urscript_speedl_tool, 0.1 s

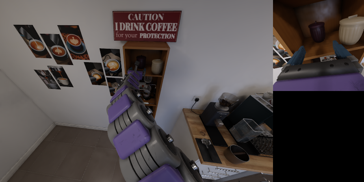R 13 314 645, 20 11 97, 98 0 -20, 94. Base. Head 6 39. Camera 981, 0 63 78, 100 0 0

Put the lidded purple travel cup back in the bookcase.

speedl(in_tool([-0.006, 0.004, -0.092, 0.00, 0.00, 0.00]), a=5)
rq_move(0)
set_base([0.000, 0.000, 0.00])
set_head([0.00, 0.00])
